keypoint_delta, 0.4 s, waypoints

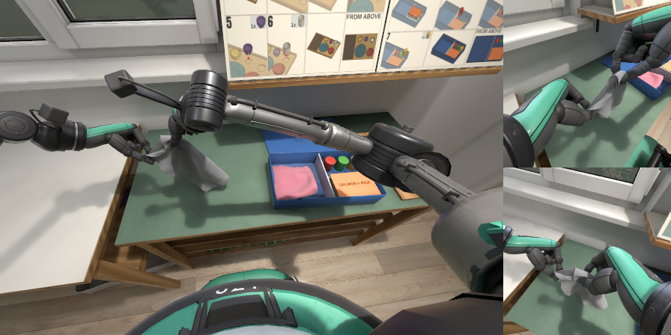R -179 310 304, -47 88 -6, -16 -1 99, 0, tips 16 41 123, 18 55 125, 7 45 62, -10 43 56, -22 42 51. L -259 368 301, 54 82 -17, -24 -4 -97, 0, tips 15 -37 126, 17 -50 125, 7 -45 63, -10 -43 56, -22 -42 51. Base. Head -8 49. Camera 568, 1 81 59, 100 -1 0

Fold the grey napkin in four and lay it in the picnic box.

R536456505499501501499501501t502515494i502482492m500500500r500500500l500500500 L529437482499508535491507536t502477491i504521491m500501501r500500500l501501500 B500500500 E499499
